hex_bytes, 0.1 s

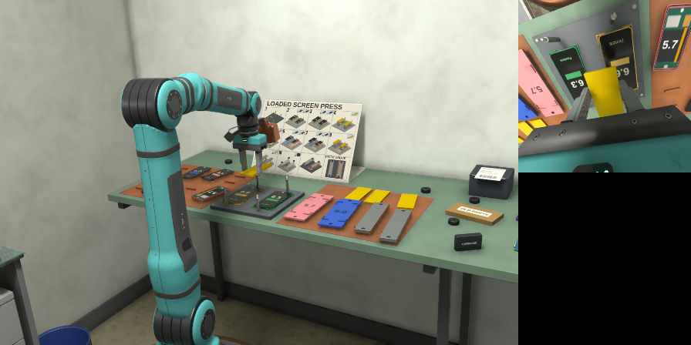R -64 568 1738, 1 100 0, -83 1 56, 51. Base. Camera 683, -2 32 95, 100 7 0

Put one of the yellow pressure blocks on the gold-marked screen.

84A86D8DA8037FA7E891A800800800
